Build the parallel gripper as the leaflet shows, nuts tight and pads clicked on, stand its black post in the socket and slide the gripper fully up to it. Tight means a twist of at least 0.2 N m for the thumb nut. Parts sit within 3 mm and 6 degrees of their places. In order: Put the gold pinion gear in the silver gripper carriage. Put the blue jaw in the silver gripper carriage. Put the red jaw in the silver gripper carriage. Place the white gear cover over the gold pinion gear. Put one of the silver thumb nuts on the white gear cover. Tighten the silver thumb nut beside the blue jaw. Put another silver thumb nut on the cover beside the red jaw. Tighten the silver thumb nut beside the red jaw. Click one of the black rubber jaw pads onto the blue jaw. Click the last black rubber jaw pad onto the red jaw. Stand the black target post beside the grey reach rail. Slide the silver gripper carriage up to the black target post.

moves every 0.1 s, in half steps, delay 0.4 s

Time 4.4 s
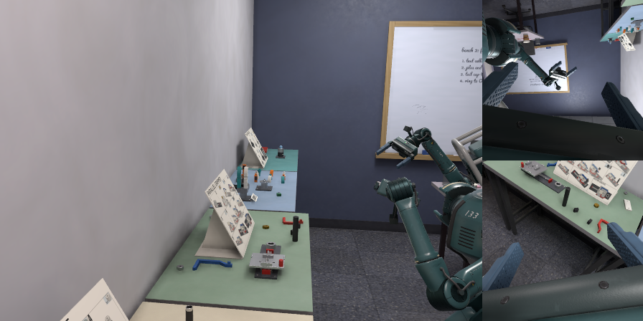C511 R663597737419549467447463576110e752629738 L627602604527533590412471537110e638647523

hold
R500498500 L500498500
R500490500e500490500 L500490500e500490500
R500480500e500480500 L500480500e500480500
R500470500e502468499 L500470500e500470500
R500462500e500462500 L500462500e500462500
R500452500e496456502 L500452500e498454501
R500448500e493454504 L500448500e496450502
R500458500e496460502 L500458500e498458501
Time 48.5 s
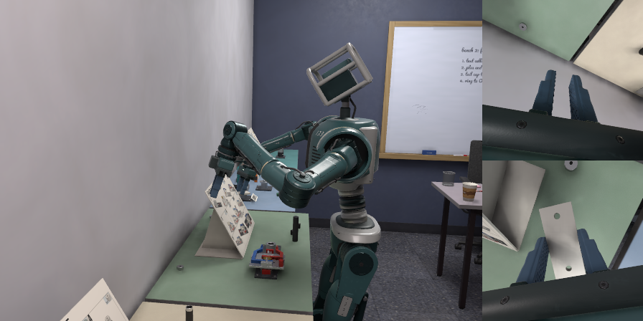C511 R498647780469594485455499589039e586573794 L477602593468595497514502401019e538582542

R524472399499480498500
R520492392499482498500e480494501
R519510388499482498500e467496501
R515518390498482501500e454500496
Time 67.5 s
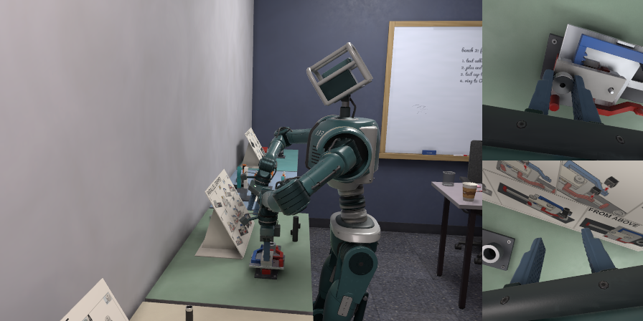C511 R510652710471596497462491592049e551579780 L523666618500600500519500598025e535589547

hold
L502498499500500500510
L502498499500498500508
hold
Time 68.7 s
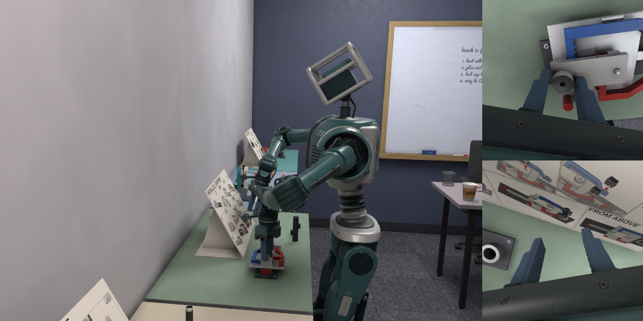C511 R510652710471596497462491592049e551579780 L523666618500600500529500596033e534587547

L500500500500382500500
L500500500500384500500
L500500500500382500500
L500500500500382500500
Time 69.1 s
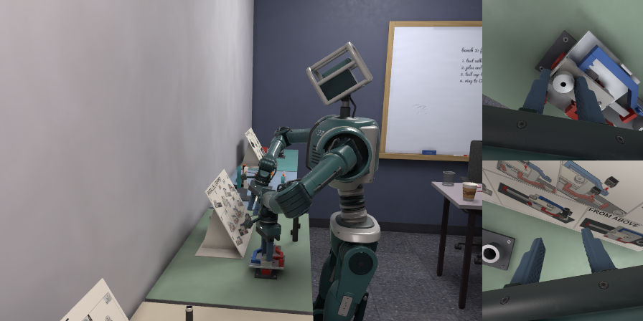C511 R510652710471596497462491592049e551579780 L523666618500600500447500585033e536591546

L500500500500382500500
L500500500500382500500e508510498
L500500500500382500500
L500500500500382500500
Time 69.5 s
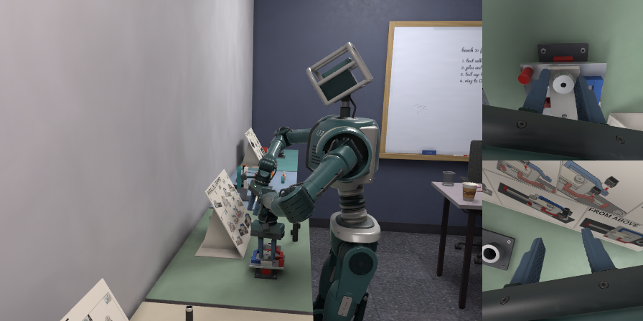C511 R510652710471596497462491592049e551579780 L523666618500600500404500527033e538594546

L500502500500382500500
L500500500500384500500
L500500500500382500500
L498500501500382500500
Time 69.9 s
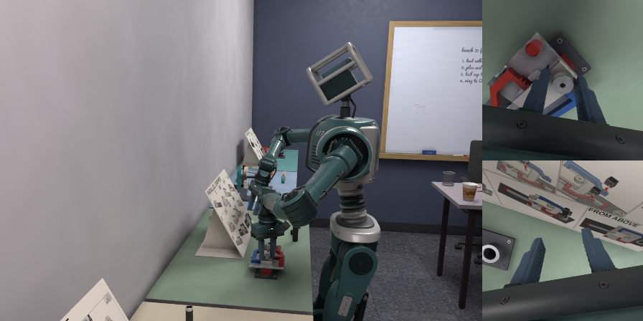C511 R510652710471596497462491592049e551579780 L523666617500600500417500444033e540596546

L500500500500382500500e508514503
L500500500500382500500
L500500500500384500500
L500500500499392498467
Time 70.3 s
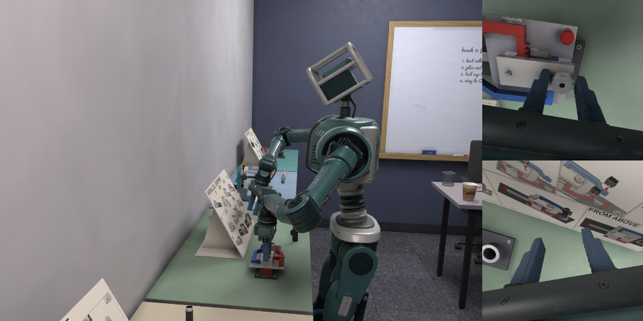C511 R510652710471596497462491592049e551579780 L523666618500600500498500400033e544601546

L500500500500430500500
L500500500500472500500
hold
L502500499500508500500
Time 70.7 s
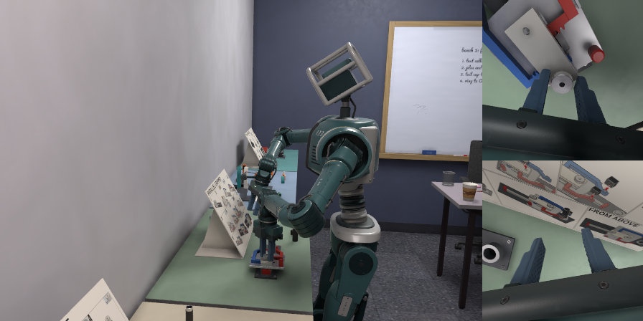C511 R510652710471596497462491592049e551579780 L523666618500600500573500432030e546605546

L502500499500550500500
L502500499500594500500
L502500499500616500500e483476497
L502500499500620500500
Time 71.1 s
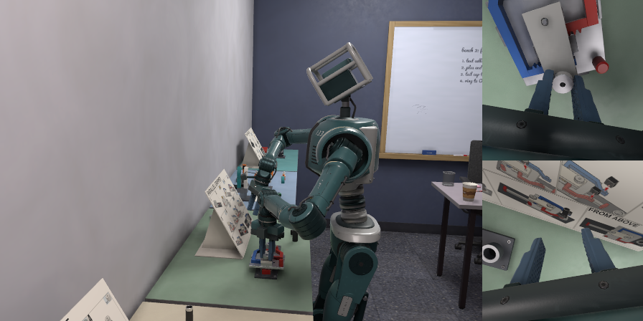C511 R510652710471596497462491592049e551579780 L523666618499600500580500440025e547606546

L502500499500620500500
L502500499500620500500
L502500499500622500500
L502500499501622502500
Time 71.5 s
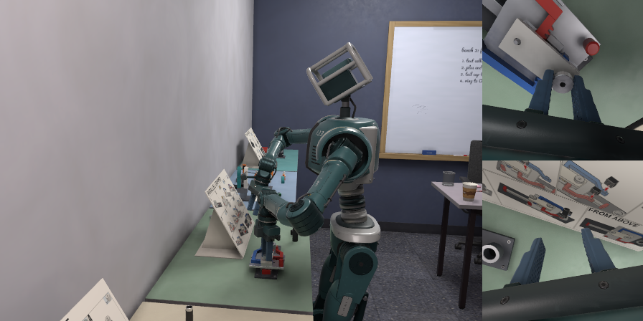C511 R510652710471596497462491592049e551579780 L523666618500600500517500401025e544602546

L502500499501620502500e488478499
L502500499500620500500
L502500499500620500500
L502500499500620500500
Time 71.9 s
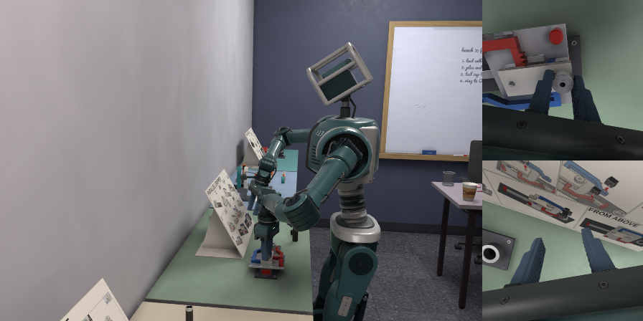C511 R510652710471596497462491592049e551579780 L523666618500600500435500424025e542599546

L502500499498620501500
L502500499498620501500
L502500499500620500500e486480503
L502500499500620500500
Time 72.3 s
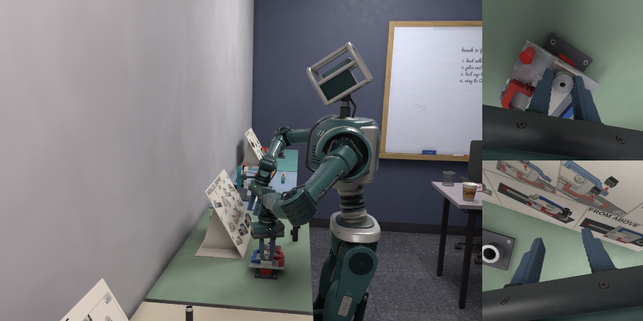C511 R510652710471596497462491592049e551579780 L523666618500600500401500490025e540595546

L502500499500620500500
L502500499500622500500
L502500499501620502500
L502500499501620502500e489482505
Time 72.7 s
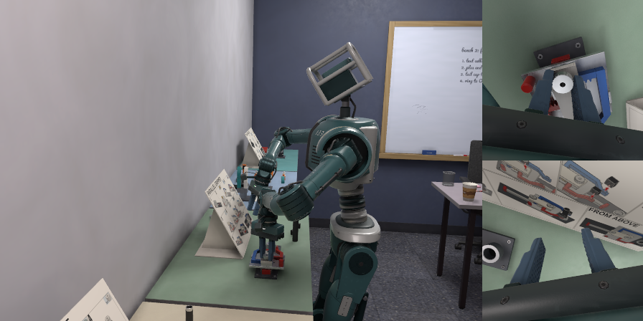C511 R510652710471596497462491592049e551579780 L523666618500600500436500576025e536591546

L502500499500622500500
L502500499500620500500
L502500499500620500500
L502500499500614500500
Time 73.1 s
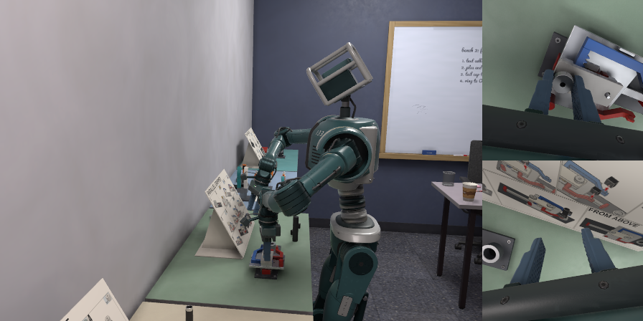C511 R510652710471596497462491592049e551579780 L523666618499600500507500600025e535589547

L502500499500572500500e490486507
L502500499500528500500
hold
hold
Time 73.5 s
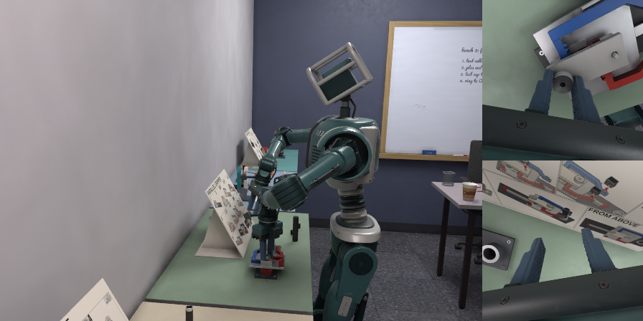C511 R510652710471596497462491592049e551579780 L523666618499600500581500559025e533586547

L502500499500498500510
L502500499500498500508
hold
hold
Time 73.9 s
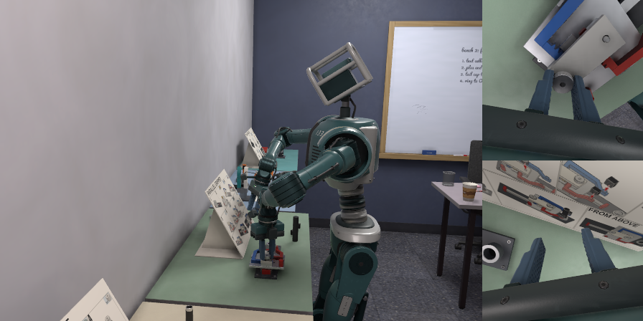C511 R510652710471596497462491592049e551579780 L523666618500600500592500540025e532584548

L498500501500492500500
L498500501500452500500
L500500500500408500500
L500500500499384498500
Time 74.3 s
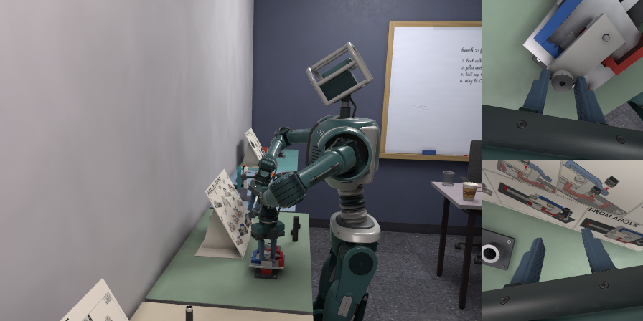C511 R510652710471596497462491592049e551579780 L523666617500600500591500541033e532584548

L500500500499380498500
L500500500500380500500
L500500500500380500500
L500500500500380500500e508512498
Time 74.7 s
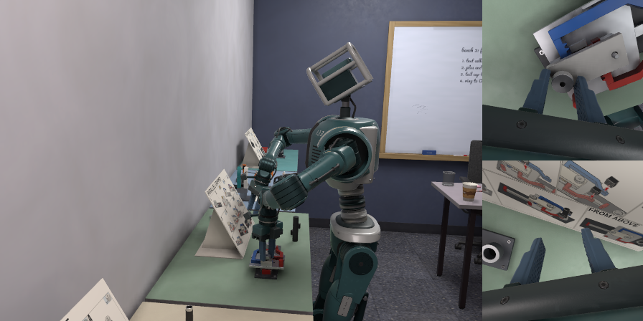C511 R510652710471596497462491592049e551579780 L523666618499600500565500576033e533585547

L500500500500380500500
L498500501500380500500
L500500500500380500500
L500500500500380500500
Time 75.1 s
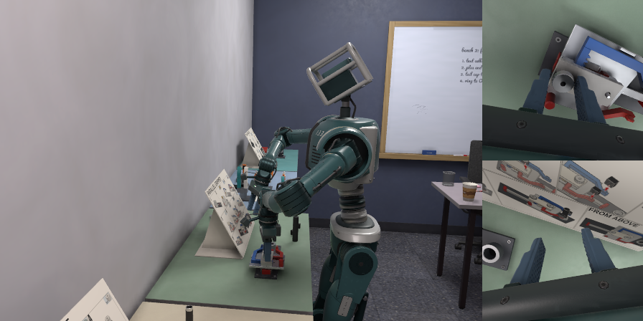C511 R510652710471596497462491592049e551579780 L523666618500600500473500596033e536590547

L500500500500380500500
L500500500500380500500e508512498
L500500500500380500500
L500500500500382500500
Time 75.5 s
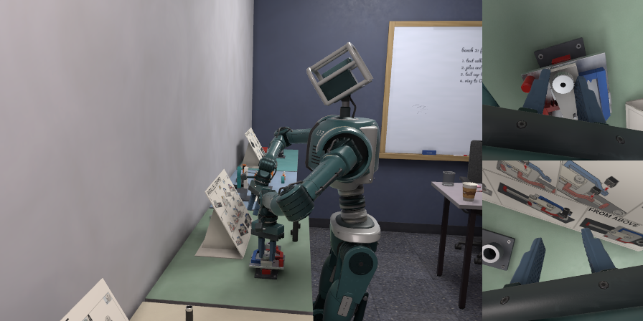C511 R510652710471596497462491592049e551579780 L523666618500600500414500551033e537593546

L500500500500382500500
L500500500500380500500
L500500500500380500500
L500500500500378500500e509512500
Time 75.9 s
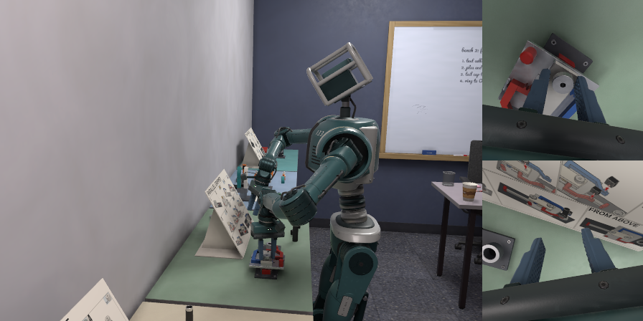C511 R510652710471596497462491592049e551579780 L523666618500600500405500467033e539596546

L500500500500378500500
L500500500500380500500
L500500500500380500500
L500500500500378500500
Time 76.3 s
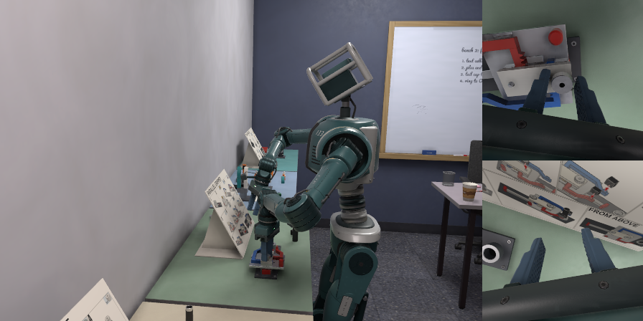C511 R510652710471596497462491592049e551579780 L523666618500600500464500407033e542600546

L500500500500388500467
L500500500500428500500
L500500500500474500500
hold
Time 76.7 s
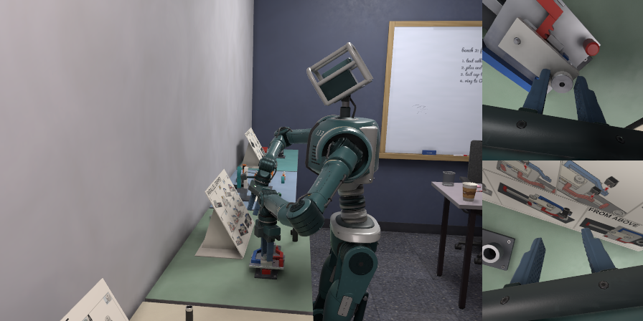C511 R510652710471596497462491592049e551579780 L523666618499600500548500412033e545603546

L502500499500508500500
L502500499500548500500e490486498
L502500499500592500500
L502500499500616500500
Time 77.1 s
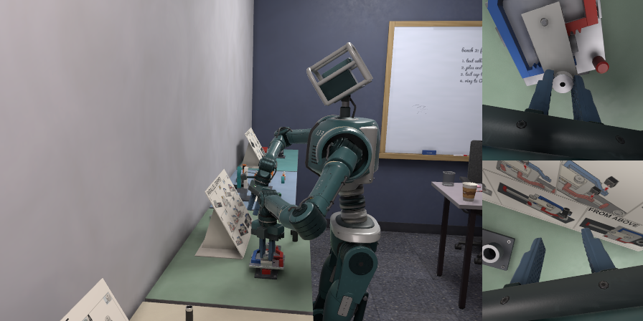C511 R510652710471596497462491592049e551579780 L523666618499600500580501441024e547606546

L502500499500622500500
L502500499500620500500
L502500499500622500500
L502500499500622500500e484478499
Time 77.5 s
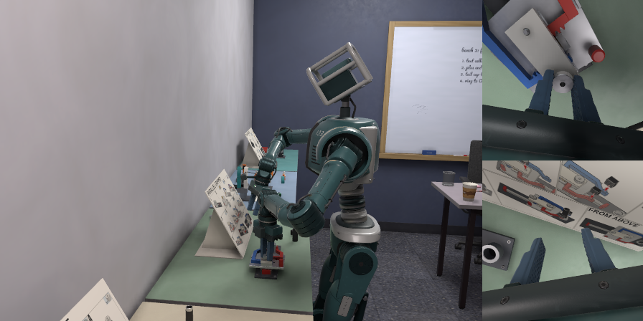C511 R510652710471596497462491592049e551579780 L523666618499600500548500412024e545604546

L502500499500620500500
L502500499500622500500
L502500499500620500500
L502500499500620500500
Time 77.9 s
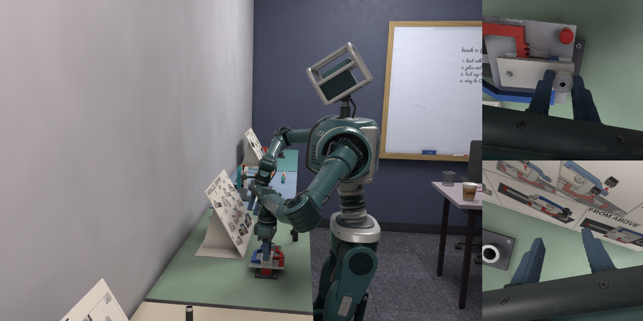C511 R510652710471596497462491592049e551579780 L523666618500600500454500411024e542599546

L502500499500620500500
L502500499501620502500e487478502
L502500499501622502500
L502500499500620500500
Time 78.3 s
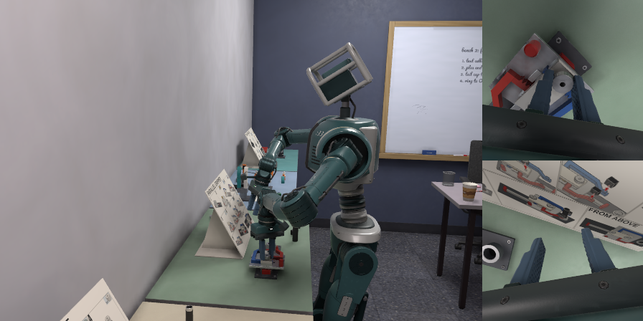C511 R510652710471596497462491592049e551579780 L523666618500600500405500469024e540597546

L502500499498620501500
L502500499498620501500
L502500499500620500500
L502500499500620500500e488480503
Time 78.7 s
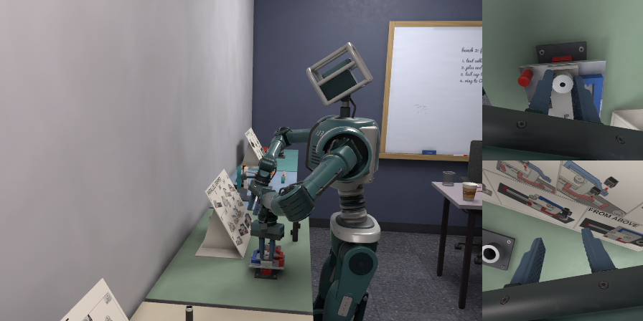C511 R510652710471596497462491592049e551579780 L523666618500600500421500561024e537592546

L502500499500622500500
L502500499500620500500
L502500499500618500500
L502500499500620500500
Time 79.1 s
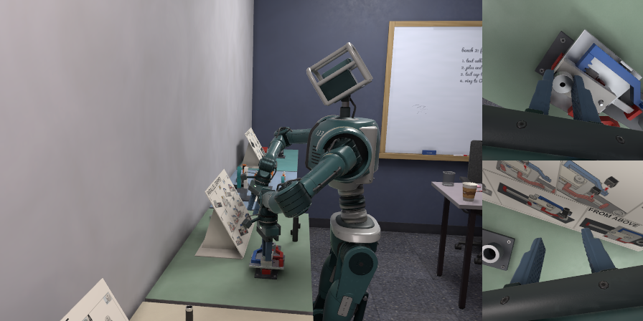C511 R510652710471596497462491592049e551579780 L523666618500600500496500600024e535589547

L502500499500612500500e487478504
L502500499500572500500
hold
hold
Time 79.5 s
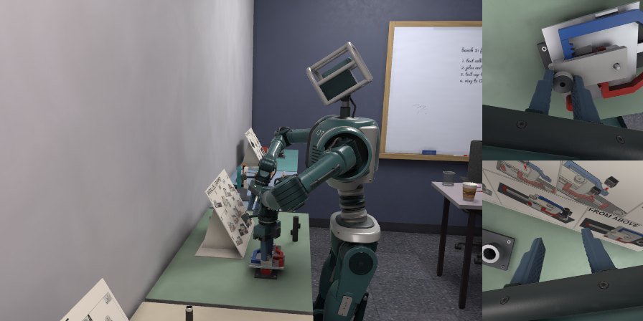C511 R510652710471596497462491592049e551579780 L523666618500600500566500575024e533586547

L502500499500500500500
L502500499500500500510
L502500499500500500509
hold
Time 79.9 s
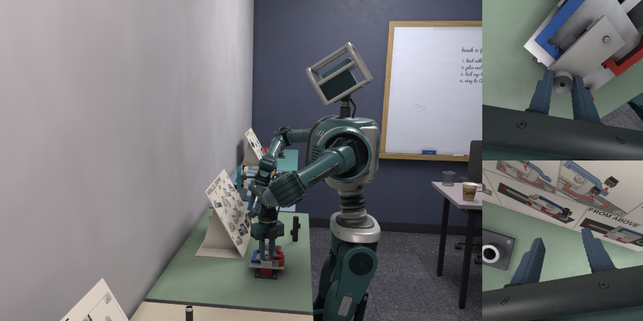C511 R510652710471596497462491592049e551579780 L523666618500600500591500541024e531583548

hold
L498498501500492500500
L498498501500452500500
L500500500500410500500
L500502500500388500500
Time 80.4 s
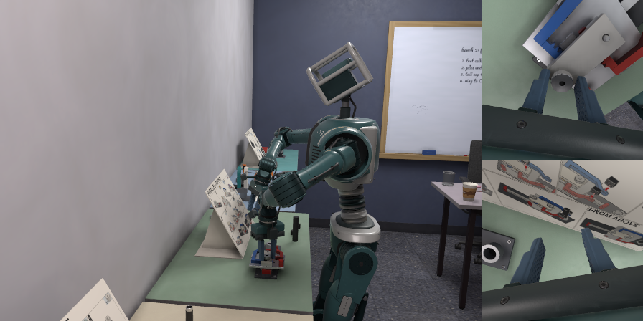C511 R510652710471596497462491592049e551579780 L523666617500600500591500540033e532583548

L500500500500384500500
L500500500500384500500
L500500500500384500500
L500500500500384500500
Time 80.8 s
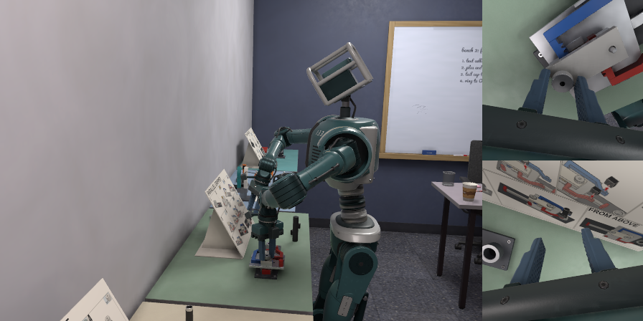C511 R510652710471596497462491592049e551579780 L523666618500600500566500575033e533586547

L500500500500384500500e507510496
L500500500502384499500
L500500500502384499500
L502500499499384498500
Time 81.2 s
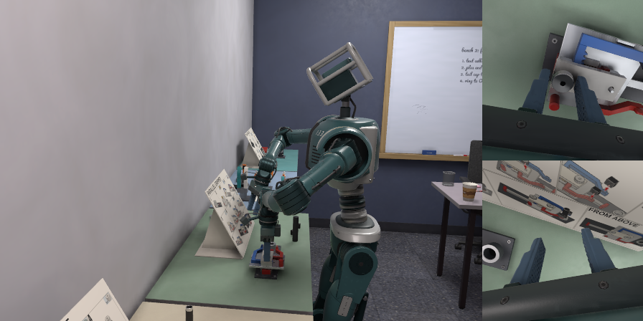C511 R510652710471596497462491592049e551579780 L523666618499600500498500600033e535589547

L500500500499386498500
L498500501500382500500
L500500500500382500500
L500500500500384500500e508512498
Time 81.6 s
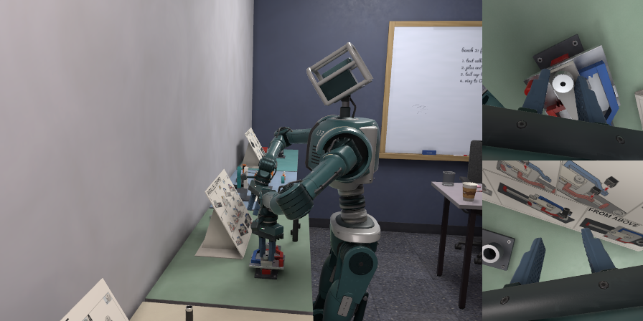C511 R510652710471596497462491592049e551579780 L523666618500600500418500557033e538593546

L500500500500384500500
L500500500500384500500
L500500500500384500500
L500500500500384500500
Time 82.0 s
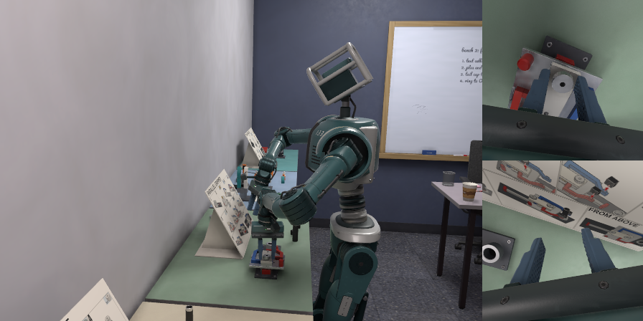C511 R510652710471596497462491592049e551579780 L523666618500600500401500486033e540596546

L500500500500384500500
L500500500500384500500e508512503
L500500500499384498500
L500500500499386498500
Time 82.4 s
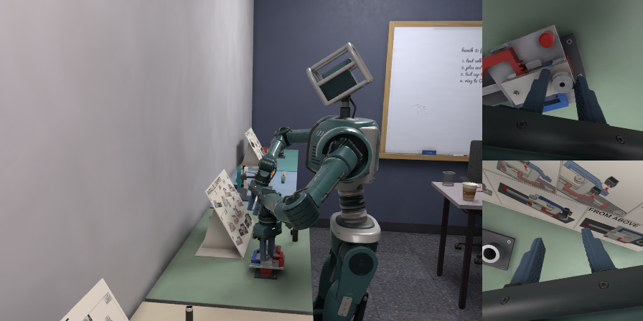C511 R510652710471596497462491592049e551579780 L523666618500600500444500417033e542599546

L500502500500384500500
L500500500500384500500
L500500500500392500467
L500500500500432500500
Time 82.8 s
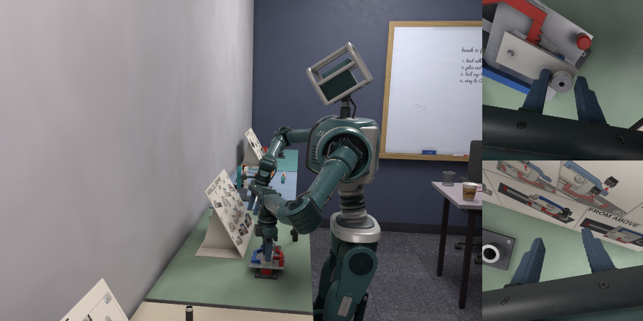C511 R510652710471596497462491592049e551579780 L523665618500600500526500403033e544602546

L500500500500472500500
hold
L500500500500510500500
L500500500500550500500
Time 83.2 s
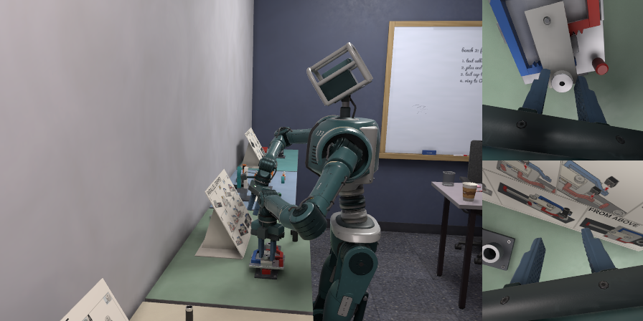C511 R510652710471596497462491592049e551579780 L523666617499600500591500459027e548607547

L502500499500592500500e484478499
L502500499500614500500
L502500499500620500500
L502500499498620501500
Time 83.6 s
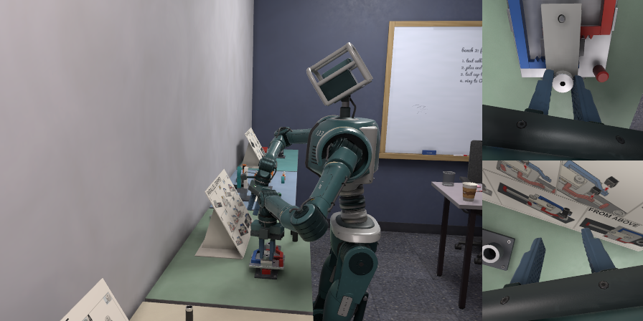C511 R510652710471596497462491592049e551579780 L523666618499600500591501458025e547606546

L502500499498620501500
L502500499500622500500
L502500499500620500500
L502500499500620500500e486478498
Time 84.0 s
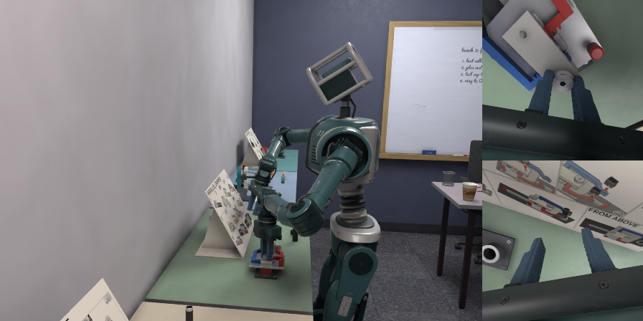C511 R510652710471596497462491592049e551579780 L523666618500600500532500405025e544602546

L502500499500620500500
L502500499500618500500
L502500499501620502500
L502500499501622502500
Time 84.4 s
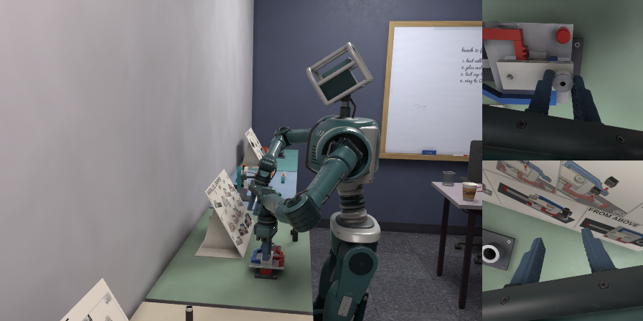C511 R510652710471596497462491592049e551579780 L523666618500600500457500410025e542600546

L502500499500620500500e486480503
L502500499498620501500
L502500499499618503500
L502500499501620502500
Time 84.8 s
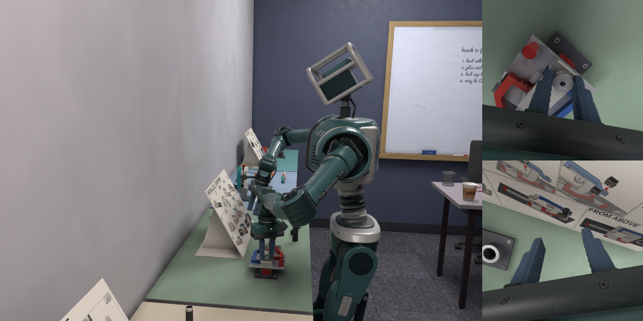C511 R510652710471596497462491592049e551579780 L523666618500600500403500475025e540596546

L502500499500620500500
L502500499500620500500
L500500500500620500500e487480504
L500500500500620500500
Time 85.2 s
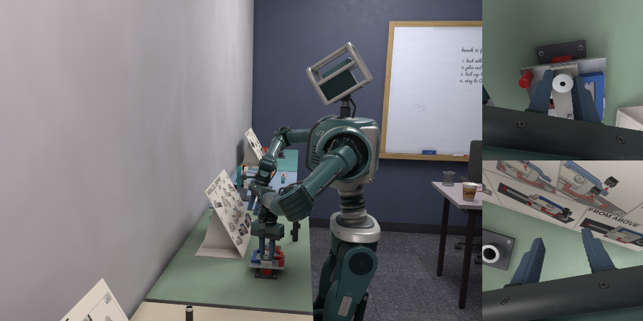C511 R510652710471596497462491592049e551579780 L523666618500600500419500558025e537592546

L500500500501620502500
L500500500501622502500
L500500500500612500500
L500500500500570500500
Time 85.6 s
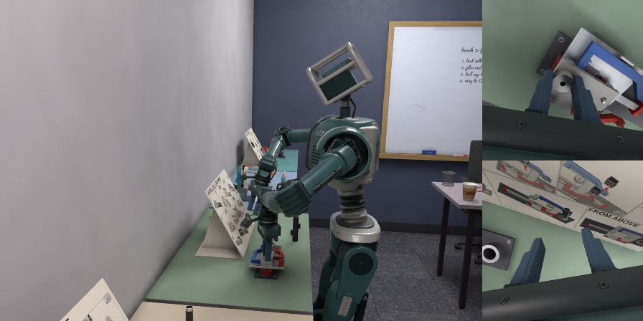C511 R510652710471596497462491592049e551579780 L523666618500600500502500600025e534588547

L500498500500528500500
hold
hold
hold
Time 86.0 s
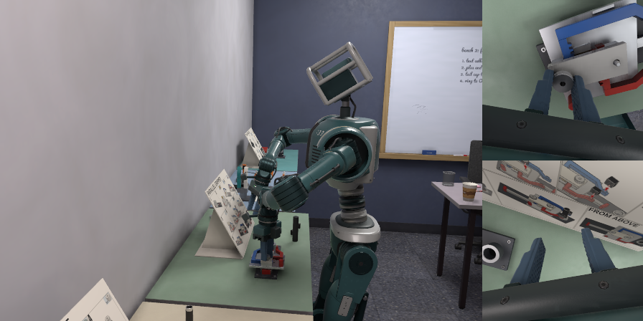C511 R510652710471596497462491592049e551579780 L523666618500600500569500572025e533586547

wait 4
L501496502500500500510
L501496502500500500508
hold
hold
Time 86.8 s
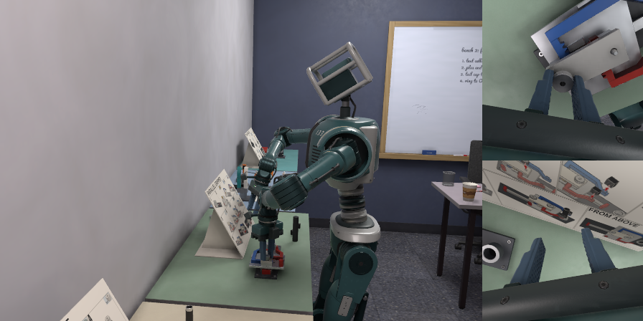C511 R510652710471596497462491592049e551579780 L523666618500600500578500563025e533585547

L499502498500474500500
L500502500500428500500e503504496
L502500499500392500500
L500498500500382500500
